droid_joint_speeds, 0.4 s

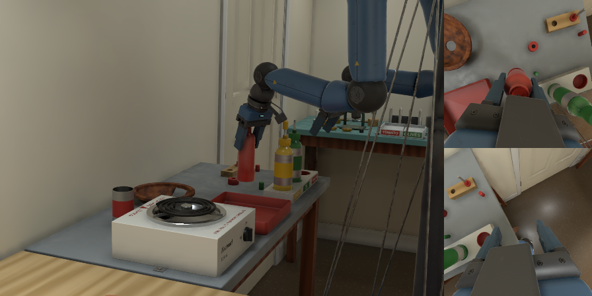R joints -1 -26 119 -4 -63 5, 385 -224 153, 50 -5 -86, -7 -100 2, 76. L joints -7 -13 113 3 -80 -9, 427 164 156, 33 -9 -94, -27 -96 0, 51. Torso joints 845. Base. Camera -582 1660 521, 58 -79 -21, -80 -60 2

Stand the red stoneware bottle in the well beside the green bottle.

[0.00, 0.00, 0.00, 0.00, 0.00, 0.00, 0.19, -0.09, 0.05, 0.03, -0.01, -0.07, 0.03, 0.54, 0.000, 0.000, 0.000, 0.000]
